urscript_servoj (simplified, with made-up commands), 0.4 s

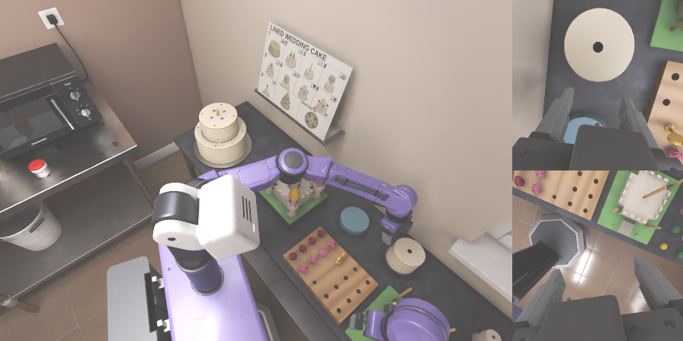R joints 94 65 116 129 -23 -131 64, 370 -196 353, 9 11 -99, 78 -62 0, 94. L joints 93 9 75 51 -58 -78 -9, 671 43 156, 20 -15 -97, -94 -32 -14, 62. Torso joints 765. Base. Camera 94 -204 1073, 19 58 -79, 94 -33 -2
right: servoj([1.6411, 1.1281, 2.0286, 2.2469, -0.4093, -2.2864, 1.1161])
right: rq_move(1)
left: servoj([1.6160, 0.1617, 1.3119, 0.8870, -1.0039, -1.3626, -0.1633])
left: rq_move(86)
set_torso([0.765])
set_base([0.000, 0.000, 0.0000])

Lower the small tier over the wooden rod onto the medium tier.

right: servoj([1.6448, 1.1248, 2.0262, 2.2475, -0.4063, -2.2882, 1.1220])
left: servoj([1.6177, 0.1679, 1.3121, 0.8970, -1.0039, -1.3611, -0.1618])
set_base([0.017, 0.000, 0.0022])
